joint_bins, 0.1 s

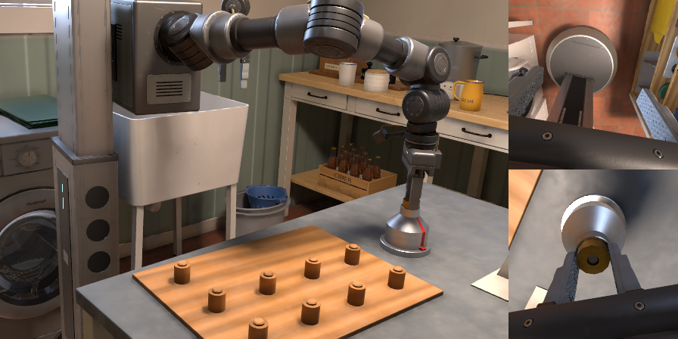R joints -43 107 21 83 -69 14 132, 393 -671 111, 0 0 -100, 60 80 0, 35. L joints 121 -3 -89 124 -71 25 -139, 315 -17 263, 0 0 -100, 0 -100 0, 110. Torso joints 716. Base. Camera -537 -1473 536, 52 80 -30, 85 -53 6

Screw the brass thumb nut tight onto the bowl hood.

129 128 128 128 128 128 127 54 128 128 128 128 128 128 128 255 128 128 128 128
